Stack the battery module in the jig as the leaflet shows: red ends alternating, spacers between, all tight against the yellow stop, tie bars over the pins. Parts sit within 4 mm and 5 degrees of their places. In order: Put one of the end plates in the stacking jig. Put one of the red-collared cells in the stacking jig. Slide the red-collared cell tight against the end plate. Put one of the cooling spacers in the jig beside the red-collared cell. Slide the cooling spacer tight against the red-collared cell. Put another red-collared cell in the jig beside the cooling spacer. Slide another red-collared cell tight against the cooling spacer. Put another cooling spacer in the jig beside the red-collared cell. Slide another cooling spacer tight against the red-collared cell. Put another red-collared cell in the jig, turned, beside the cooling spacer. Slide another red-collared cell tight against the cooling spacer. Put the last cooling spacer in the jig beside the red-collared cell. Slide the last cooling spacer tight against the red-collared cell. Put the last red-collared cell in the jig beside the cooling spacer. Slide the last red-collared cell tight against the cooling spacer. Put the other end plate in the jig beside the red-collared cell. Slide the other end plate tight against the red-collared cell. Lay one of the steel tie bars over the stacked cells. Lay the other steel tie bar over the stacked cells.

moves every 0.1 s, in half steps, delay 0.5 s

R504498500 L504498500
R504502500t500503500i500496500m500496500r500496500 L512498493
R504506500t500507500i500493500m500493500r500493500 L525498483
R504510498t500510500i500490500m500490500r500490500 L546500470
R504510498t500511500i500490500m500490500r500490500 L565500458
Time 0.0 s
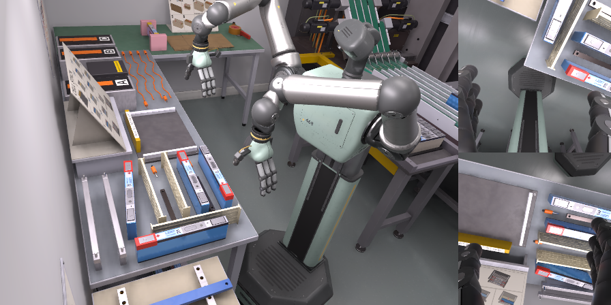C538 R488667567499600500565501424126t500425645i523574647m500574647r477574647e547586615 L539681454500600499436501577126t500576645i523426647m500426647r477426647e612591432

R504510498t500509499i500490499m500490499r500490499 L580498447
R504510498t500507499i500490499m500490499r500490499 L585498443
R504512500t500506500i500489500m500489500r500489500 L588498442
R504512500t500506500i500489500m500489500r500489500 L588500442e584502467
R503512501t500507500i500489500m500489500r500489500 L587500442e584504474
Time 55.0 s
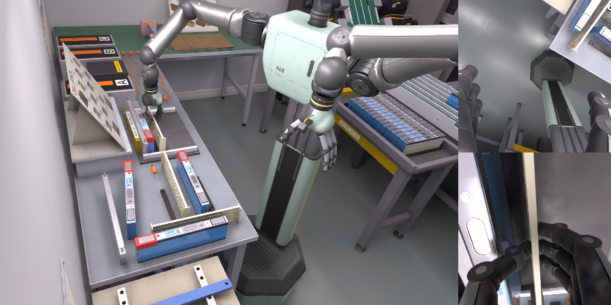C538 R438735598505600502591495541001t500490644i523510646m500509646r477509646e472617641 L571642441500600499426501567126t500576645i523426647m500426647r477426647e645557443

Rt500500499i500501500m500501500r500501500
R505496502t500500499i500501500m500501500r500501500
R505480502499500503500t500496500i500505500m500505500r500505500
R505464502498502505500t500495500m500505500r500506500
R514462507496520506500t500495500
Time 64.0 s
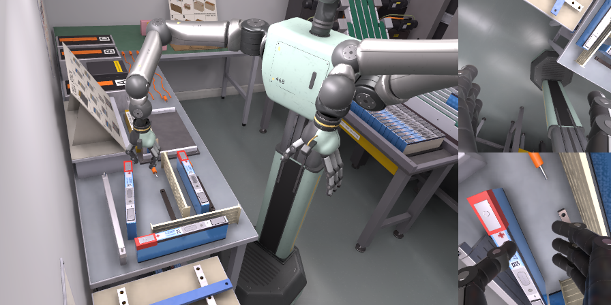C538 R442720498502600500600498505042t500469645i523529647m500529647r477529646e451621561 L569642419500600499425501566126t500576645i523426647m500426647r477426647e643557422

hold
hold
hold
hold
hold
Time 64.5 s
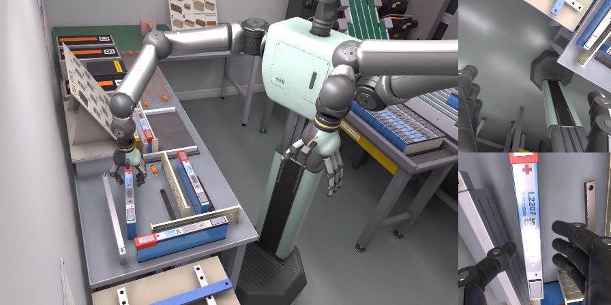C538 R436726481503600501597497525042t500469645i523529647m500529647r477529646e453623544 L569643418500600499425501566126t500576645i523426647m500426647r477426647e643557422

R500500500
R500500500
R500498500
hold
hold
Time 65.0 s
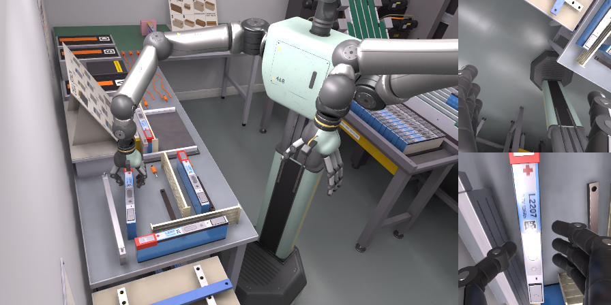C538 R436727482502600501597497525042t500469645i523529647m500529647r477529646e453623545 L569643419500600499425501566126t500576645i523426647m500426647r477426647e643557422

hold
R500514500
R500528500500502500500
R501538502
R501538502
R503536501
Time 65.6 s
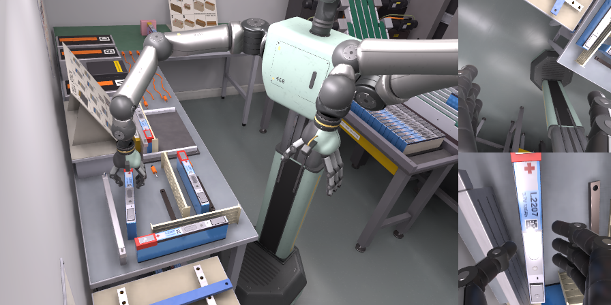C538 R435727481503600501597497525042t500469645i523529647m500529647r477529646e453623544 L569642419500600499425501566126t500576645i523426647m500426647r477426647e643557422

R503530501
R502516504
hold
R503498501
hold
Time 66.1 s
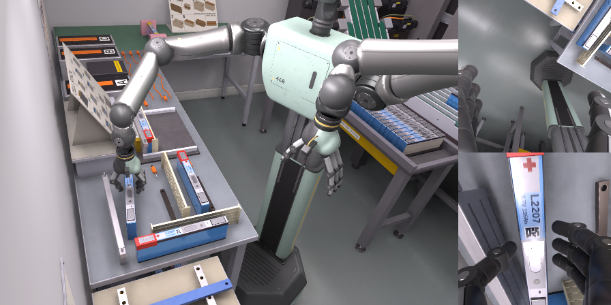C538 R435736481503600501597497524042t500469645i523529647m500529647r477529646e455629541 L569642419500600499425501566126t500576645i523426647m500426647r477426647e643557422

Rt500501500i500498500m500498500r500499500
Rt500505500i500495500m500495500r500496500
Rm500495500
Rt500505500i500495500m500495500r500496500
Rt500505500i500495500m500495500r500496500
Rt500505500i500495500m500495500r500496500
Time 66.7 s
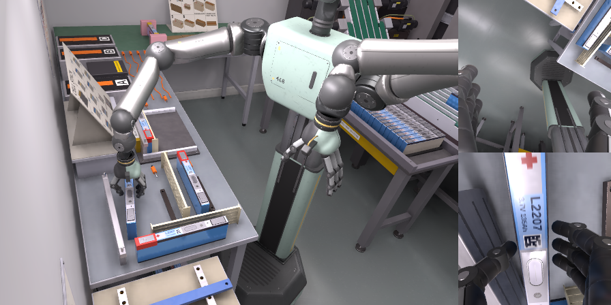C538 R435739481503600501597497524042t500469645i523529647m500529647r477529646e456630540 L569642419500600499425501566126t500576645i523426647m500426647r477426647e643557422

Rt500499500i500495500m500495500r500496500
Rt500499500i500501500m500499500r500496501
Ri500501500r500496501
Rr500499500
Rt500514496i500492498m500492498r500494498
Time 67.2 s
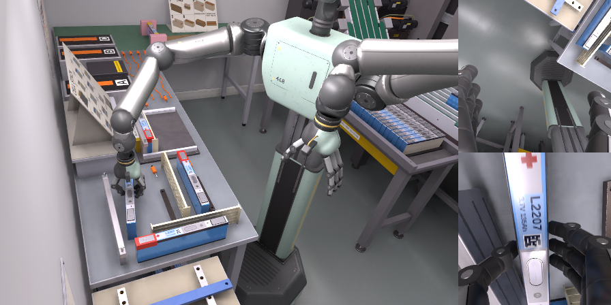C538 R435739481503600501597497524029t500475645i523522647m500522647r477523646e456630540 L569642419500600499425501566126t500576645i523426647m500426647r477426647e643557422

Rt500526489i500485495m500484495r500487495
R501498502t500535483i500480493m500479492r500481493
R501492502t500533483
R501486502i500481493m500479492r500481493
R501482502i500481493
R501476502
R503472501
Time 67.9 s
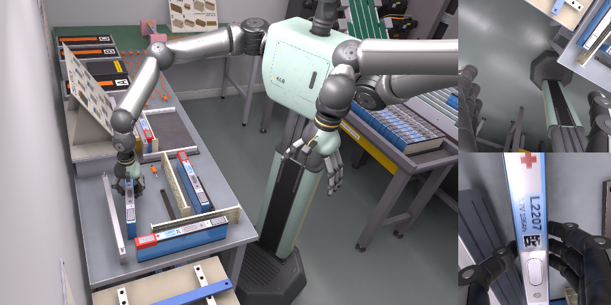C538 R435739481503600501597497525026t500476644i523520646m500520647r477520646e456630540 L569643419500600499425501566126t500576645i523426647m500426647r477426647e643557422

R504468498
R504466498
R504456498
hold
hold
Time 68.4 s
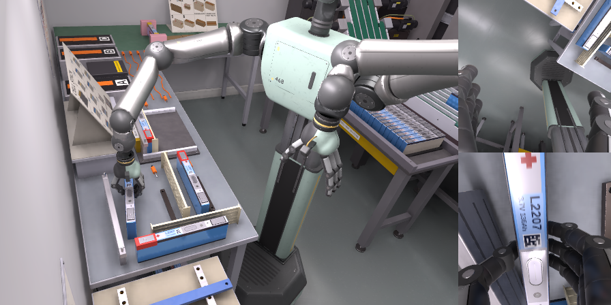C538 R435738481503600501597497524025t500476644i523520646m500520647r477520647e455629541 L568643419500600499425501566126t500576645i523426647m500426647r477426647e644557422

R505486502
hold
R503482501
R504474500
R504464500
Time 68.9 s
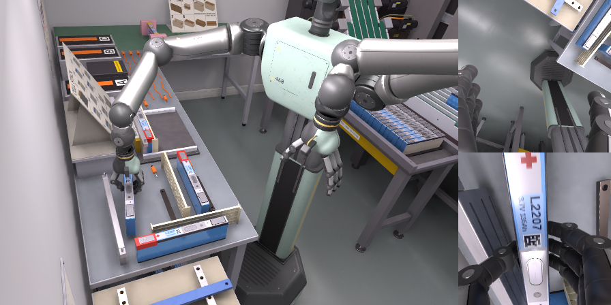C538 R435734481503600501597497524025t500476644i523520647m500520647r477520647e454627542 L568642419500600499425501566126t500576645i523426647m500426647r477426647e644557422

R504450500
R503438503
R503426501
R505416502e494450502
R504410500e497442497 Le493498499
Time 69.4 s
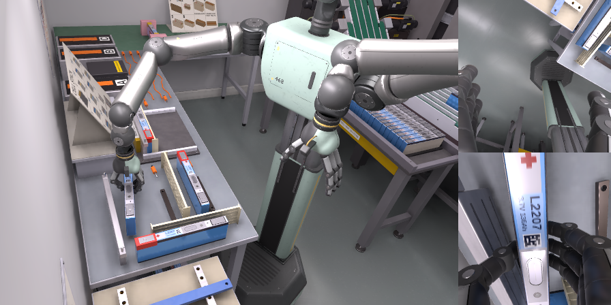C538 R435732481503600501597497525025t500476644i523520647m500520647r477520647e454626543 L568642419500600499425501566126t500576645i523426647m500426647r477426647e644557422

R505414502e497434499
R510426504e499452498 Le489502500
R518440506501504502500e501458502
R527456508500506500500e502462504
R533464512500508500500e500472506
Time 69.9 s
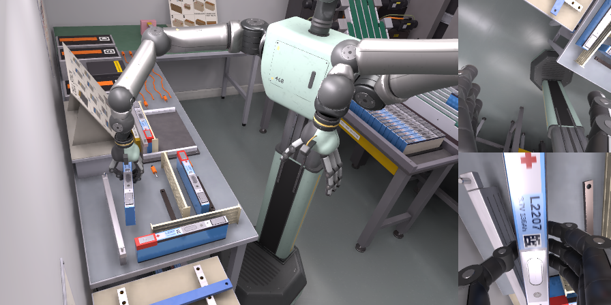C538 R435716481503600501597497525025t500476644i523520647m500520647r477520647e452616546 L568642419500600499425501566126t500576645i523426647m500426647r477426647e644556422

R541472515500510500500e498486516
R544478518498510501500
R545486529500506500500
R541484535500504500500
R540486549500500500500
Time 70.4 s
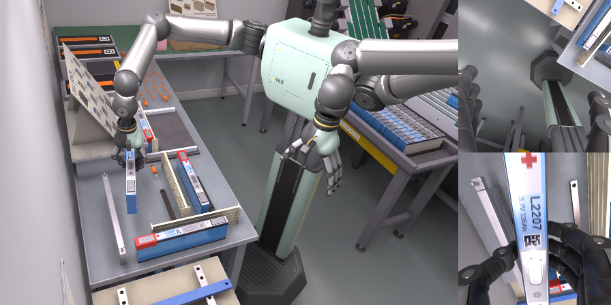C538 R439705483503600501598497521025t500476644i523520647m500520647r477520647e452606549 L568642419500600499425501566126t500576645i523426647m500426647r477426647e644557422

R539486562500496500500
R536484576500494500500
R535484585500492500500
R535486596500488500500e507496584
R537486604500486500500
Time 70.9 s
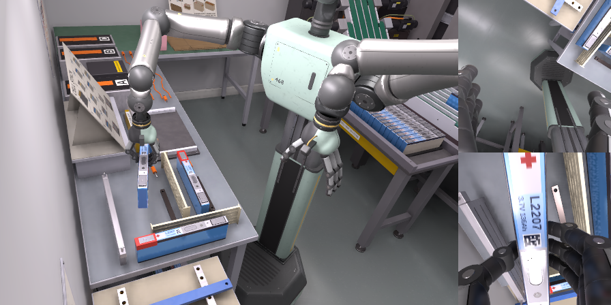C538 R450704491503600500599497516025t500476644i523520647m500520647r477519647e451606559 L568642419500600499425501566126t500576645i523426647m500426647r477426647e644557422

R532484608502486499500
R522486606502488499500
R511486604500490500500
R500486604501492502500
R489484604501494502500
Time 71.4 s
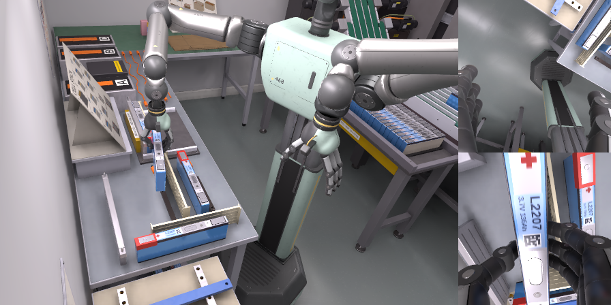C538 R459704515502600500597498525025t500476644i523520647m500520647r477520647e452607582 L568642419500600499425501566126t500576645i523426647m500426647r477426647e643556422

R478484604500494500500
R470486605
R468488611502496499500
R470488610503496501500e565494568
R469486608501496502500e560470555 Le496496500
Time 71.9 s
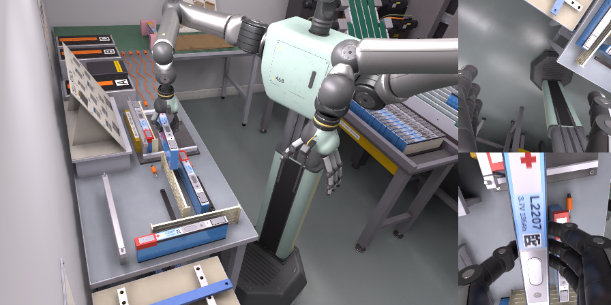C538 R460704543502600500594498533025t500476644i523520647m500520647r477520647e464612612 L568642419500600499425501566126t500576645i523426647m500426647r477426647e643557422

R470486599e549458540 Le496498502
R473486591501498502500e543454530
R478484576501496502500e532456519
R480486567e525458513
R484490554
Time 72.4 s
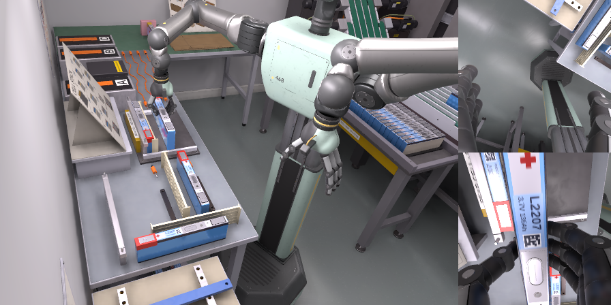C538 R451704573503600501593497537025t500476644i523520647m500520647r477520647e483613633 L568642419500600499425501566126t500576645i523426647m500426647r477426647e643556422

R489494546500498500500
R492502534
R497512525
R500522515
R503532507
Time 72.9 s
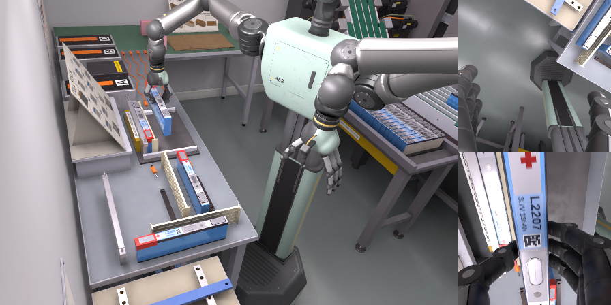C538 R444705594503600501592497539025t500476644i523520647m500520647r477520647e491603638 L568642419500600499425501566126t500576645i523426647m500426647r477426647e643557422

R504540500
R504546500
R504538500
R506528500
R506514500499500503500
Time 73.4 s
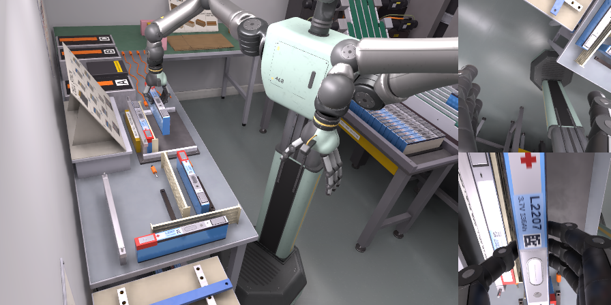C538 R442713601503600501592497540025t500476644i523520647m500520647r477520647e490603637 L568642419500600499425501566126t500576645i523426647m500426647r477426647e643557422

R506504500
R504494500
hold
hold
hold
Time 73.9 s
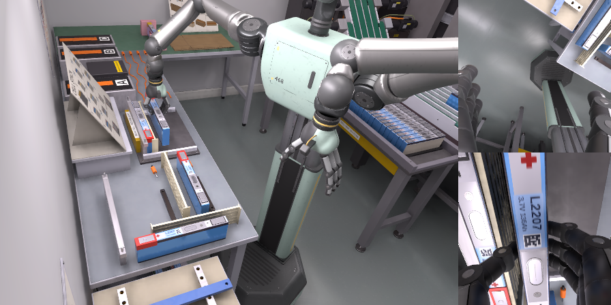C538 R442727601503600501592497540025t500476644i523520647m500520647r477520647e485606634 L568642419500600499425501566126t500576645i523426647m500426647r477426647e643557422

R503492497502500499500
R502502495
R502508495
R502508499
R504508500
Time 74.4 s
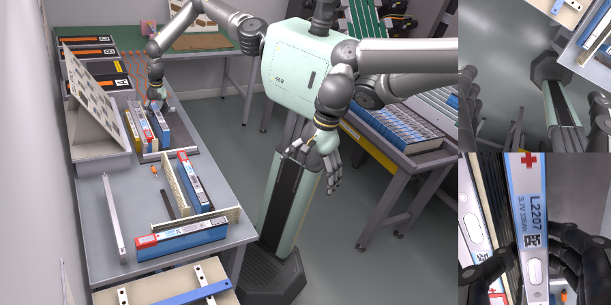C538 R442728601503600501592497540025t500476644i523520647m500520647r477520647e484606634 L568642419500600499425501566126t500576645i523426647m500426647r477426647e643557422

R506504500
R504496500
hold
hold
hold
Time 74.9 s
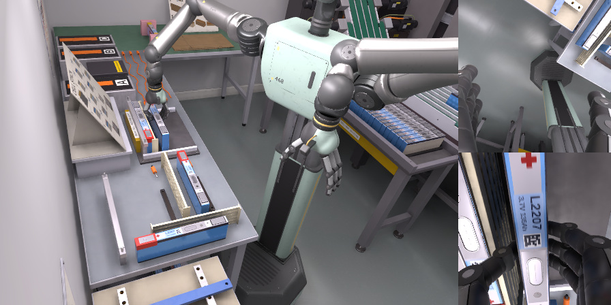C538 R442734600503600502592496540025t500476644i523520647m500520647r477520647e481608631 L568642419500600499425501566126t500576645i523426647m500426647r477426647e643557422

R504484498
hold
R505482496
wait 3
R504496500t500526489i500485495m500485495r500486495
Rt500509497i500495498m500495498r500495498
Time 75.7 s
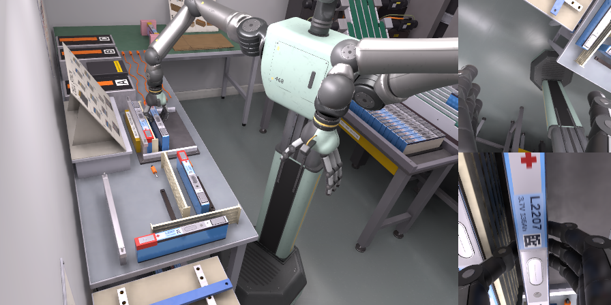C538 R442735600503600502592496540025t500476644i523520647m500520647r477520647e480609630 L568642419500600499425501566126t500576645i523426647m500426647r477426647e643557422

R506492500501500502500t500499500i500501500m500501500r500501500
hold
Ri500501500m500501500r500501500
R505492502498500501500t500500499i500501500m500501500r500501500
R505478502499500503500t500498500i500503500m500503500r500503500e518498516
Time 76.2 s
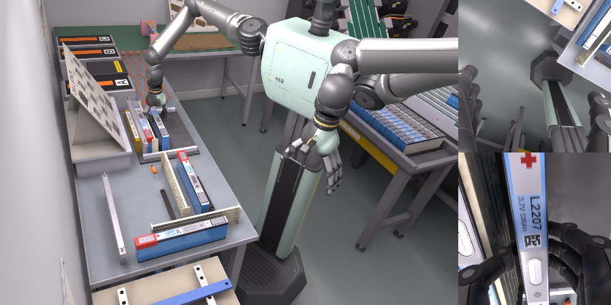C538 R442736600503600502592497540026t500476644i523520647m500520647r477520647e480609630 L568642419500600499425501566126t500576645i523426647m500426647r477426647e643557422

R506464504497504503500t500495500i500507500m500507500r500507500
R513460510496516502500t500494500
R523464523496532502500t500496500m500505499
R532478530494548500500t500498500
R539492538494560500500t500501500
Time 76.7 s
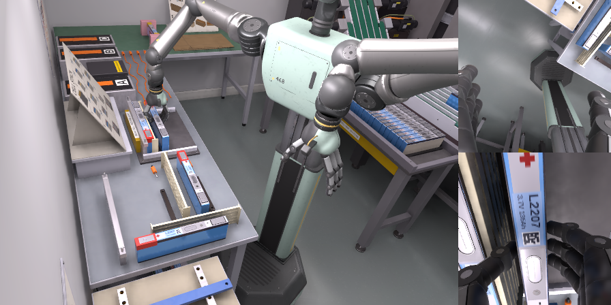C538 R442734600502600501592498540031t500473645i523522647m500522647r477522647e482608632 L568643419500600499425501566126t500576645i523426647m500426647r477426647e643556422

R540498540494564500500t500502500e551494529
R539500538494564500500
R535506533494566500500
R526514526494566500500
R512526512494564502500e520520511
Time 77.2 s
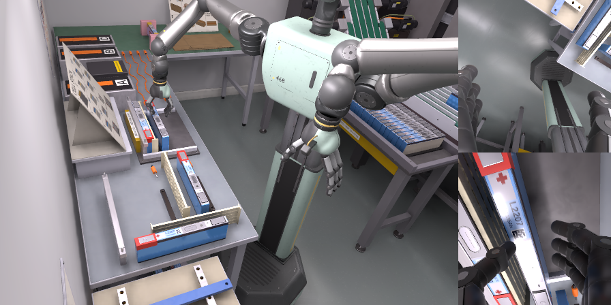C538 R447727605500600497599500512043t500468645i523528647m500528646r477528647e493604639 L569643419500600499425501566126t500576645i523426647m500426647r477426647e643556422

R502534504495564504500e512530508
R497540497495564504500e498532501
R495542498497564503500e496534500
R494548496497560503500e490538496 Le500502500
R491554495498550505500e481536491
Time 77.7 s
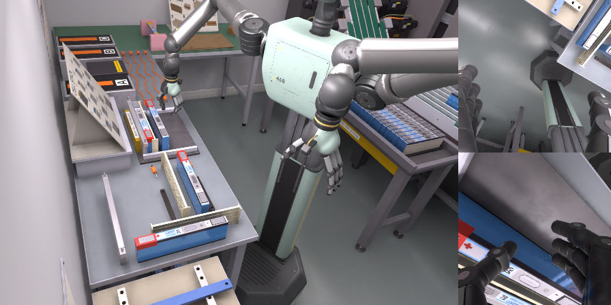C538 R455729613496600493588500453041t500470645i523528647m500529646r477528647e503605645 L569642419500600499425501566126t500576645i523426647m500426647r477426647e643556422

R484550494499530503500e467532483
R478538490
R476520488
R474504489
R473496487e472494484
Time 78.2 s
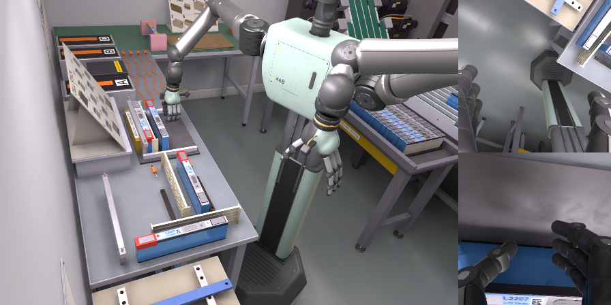C538 R454742612489599494548500412041t500470645i523529647m500529646r477528647e501614644 L568642419500600499425501566126t500576645i523426647m500426647r477426647e643557422

R468496485e462494477
R470498484e465490478
R472498484e473496481
R483498490r500500499e485498489
hold
